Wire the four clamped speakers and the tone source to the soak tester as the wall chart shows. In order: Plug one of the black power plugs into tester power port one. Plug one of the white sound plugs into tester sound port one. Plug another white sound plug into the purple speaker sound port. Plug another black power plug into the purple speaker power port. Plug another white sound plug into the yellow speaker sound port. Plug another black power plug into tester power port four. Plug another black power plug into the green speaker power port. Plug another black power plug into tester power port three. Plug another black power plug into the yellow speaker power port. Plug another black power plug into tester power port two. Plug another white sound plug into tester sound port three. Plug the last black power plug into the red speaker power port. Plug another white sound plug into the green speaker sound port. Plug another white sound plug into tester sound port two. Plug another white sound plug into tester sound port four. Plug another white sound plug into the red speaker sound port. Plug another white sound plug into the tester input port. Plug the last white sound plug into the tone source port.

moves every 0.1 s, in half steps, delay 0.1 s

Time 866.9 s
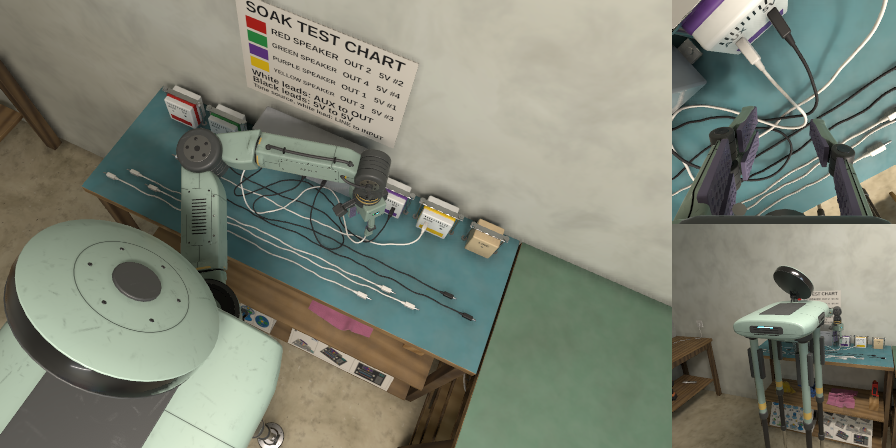C564 R540783387503600501542500409052e449731400

R606506425500550500500e620504494
R606506427500550498500e618512488
R603508430500550498500e612516481
R601508430500550498500e611512471
R602510428500552498500e610510463
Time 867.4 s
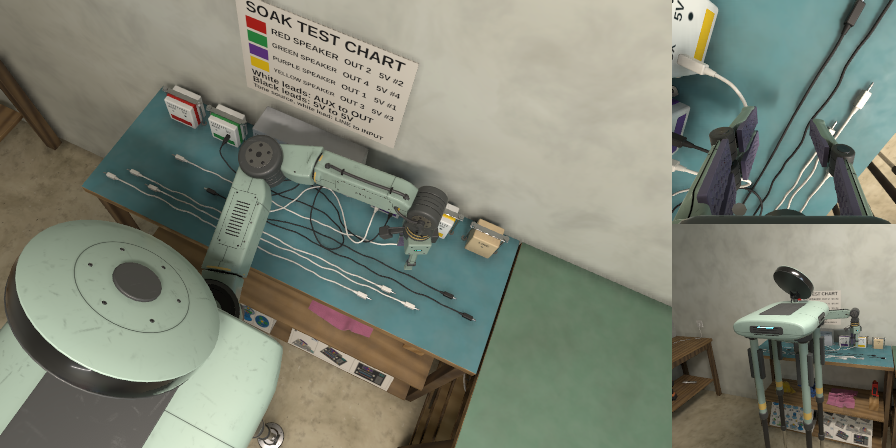C564 R567784366503600500497500400052e481733397

R601510430500550498500e606512455
R582514443500540498500e589514458
R553522466502526498500
R526520486502512498500
R510512497500504498500
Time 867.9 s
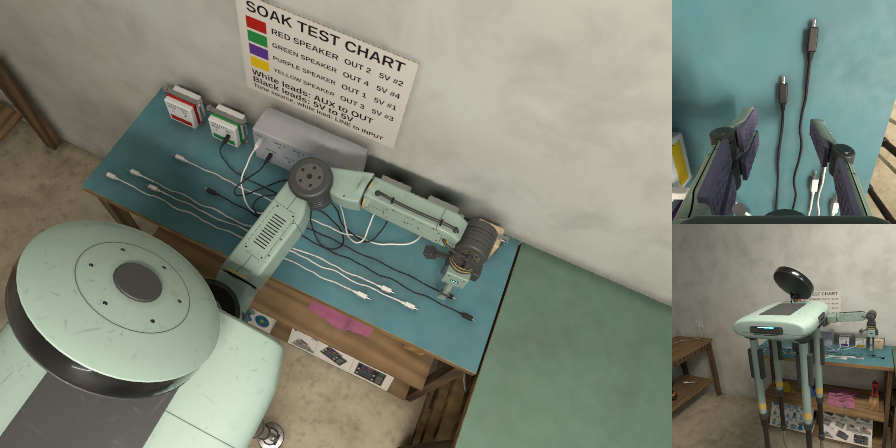C564 R589788350503600498459500409052e505736386

R502504500
hold
hold
R502514502500498500468
R502530502500496500500
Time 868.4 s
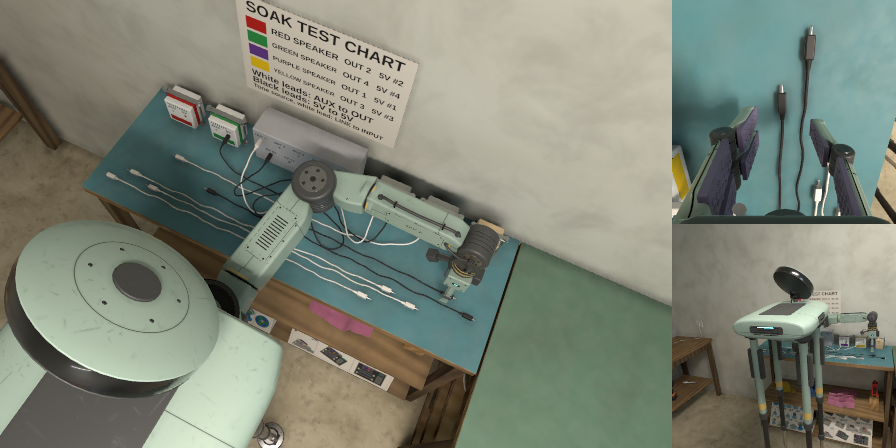C564 R591790349503600498458500409052e506737386

R502540502500496500500
R502540502
R500536500e500512502
R500530498
R500516500
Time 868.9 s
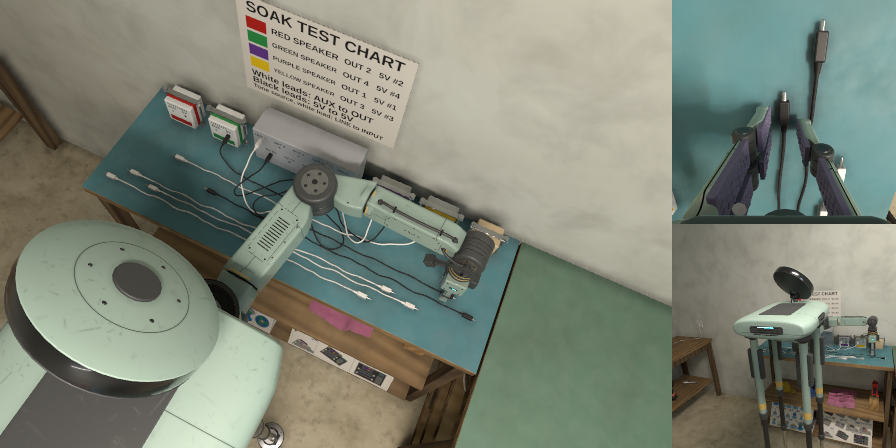C564 R591799349503600498460500409021e506742386

R500506500
hold
R500500500500500500480
hold
hold
